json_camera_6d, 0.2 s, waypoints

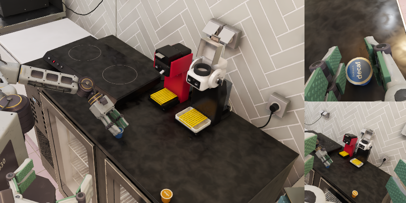R -176 142 631, 28 -52 80, 96 20 -21, 112. L -144 113 1435, 65 76 0, -57 48 -67, 40. Camera 1961, 6 -78 -62
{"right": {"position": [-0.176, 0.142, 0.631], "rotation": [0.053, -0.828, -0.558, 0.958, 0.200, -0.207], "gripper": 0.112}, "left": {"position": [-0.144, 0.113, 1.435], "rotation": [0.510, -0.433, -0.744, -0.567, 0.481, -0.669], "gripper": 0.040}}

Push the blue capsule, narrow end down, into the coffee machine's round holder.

{"right": {"position": [-0.176, 0.142, 0.631], "rotation": [0.052, -0.828, -0.559, 0.958, 0.200, -0.207], "gripper": 0.112}, "left": {"position": [-0.140, 0.097, 1.422], "rotation": [0.514, -0.432, -0.741, -0.564, 0.481, -0.671], "gripper": 0.040}}
